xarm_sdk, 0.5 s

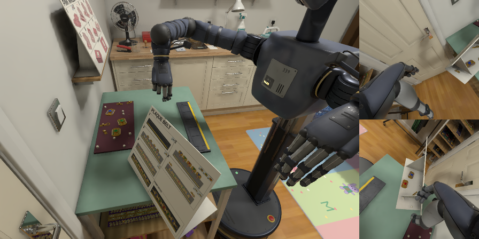R 527 -163 325, -1 -27 -96, 18 95 -27, 34, tips 15 22 124, 24 72 126, 6 71 126, -10 40 66, -21 39 60. L 401 345 426, 0 0 -100, -100 0 0, 96, tips 15 12 123, 21 -106 124, 4 -106 125, -13 -107 122, -28 -104 102. Base. Camera 729 474 718, -31 -72 -62, -93 37 3
right.set_servo_cartesian([526.9, -163.3, 325.1, -164.4, 2.3, 169.8])
right.set_gripper_position(303)
right.move_thumb(15.0, 22.2, 124.1)
right.move_index(23.6, 71.5, 125.5)
right.move_middle(6.1, 71.2, 125.6)
right.move_ring(-9.8, 40.4, 65.7)
right.move_little(-21.4, 39.1, 59.6)
left.set_servo_cartesian([400.5, 345.1, 426.0, 180.0, 0.0, -90.0])
left.set_gripper_position(850)
left.move_thumb(15.1, 12.0, 123.1)
left.move_index(21.1, -105.7, 124.2)
left.move_middle(4.0, -106.2, 125.3)
left.move_ring(-12.5, -106.9, 121.5)
left.move_little(-28.1, -104.4, 102.2)
base.move(0.0, 0.0, 0.0)

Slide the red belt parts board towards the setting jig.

right.set_servo_cartesian([530.7, -222.6, 334.9, -172.8, 1.7, 134.2])
right.set_gripper_position(298)
right.move_thumb(15.1, 21.5, 123.7)
right.move_index(23.1, 71.4, 125.5)
right.move_middle(6.1, 71.4, 125.7)
right.move_ring(-9.8, 40.4, 65.5)
right.move_little(-21.1, 39.3, 59.0)
left.set_servo_cartesian([400.5, 345.0, 426.1, 180.0, 0.0, -90.0])
base.move(0.2, 0.0, 0.0)
